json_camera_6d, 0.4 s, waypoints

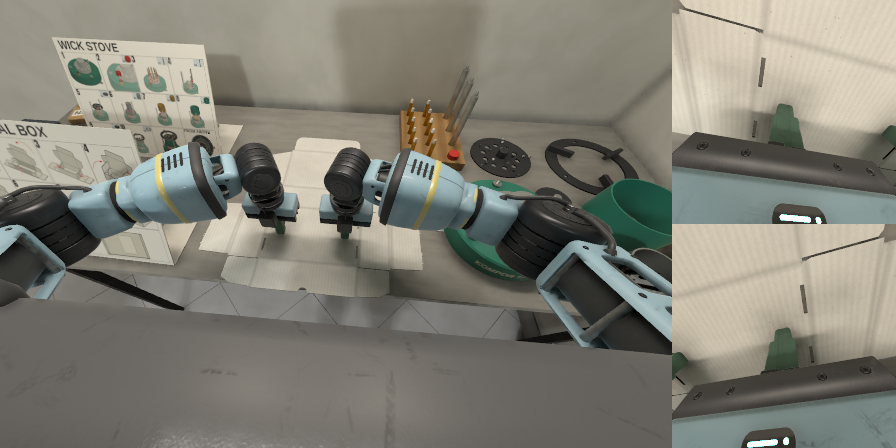R 23 23 598, 0 53 85, 99 8 -6, 0. L -141 11 605, 0 53 85, 99 8 -5, 0. Base. Head 5 58. Camera 533, 0 -53 -85
{"right": {"position": [0.023, 0.023, 0.598], "rotation": [0.101, -0.841, 0.531, 0.995, 0.084, -0.057], "gripper": 0.000}, "left": {"position": [-0.141, 0.011, 0.605], "rotation": [0.100, -0.843, 0.528, 0.995, 0.085, -0.053], "gripper": 0.000}, "base": [0.000, 0.000, 0.000], "head": [0.084, 1.009]}

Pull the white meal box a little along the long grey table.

{"right": {"position": [0.052, 0.028, 0.599], "rotation": [0.101, -0.842, 0.530, 0.995, 0.084, -0.056], "gripper": 0.000}, "left": {"position": [-0.112, 0.016, 0.607], "rotation": [0.100, -0.843, 0.528, 0.995, 0.084, -0.054], "gripper": 0.000}, "base": [0.000, 0.000, 0.000], "head": [0.084, 1.009]}
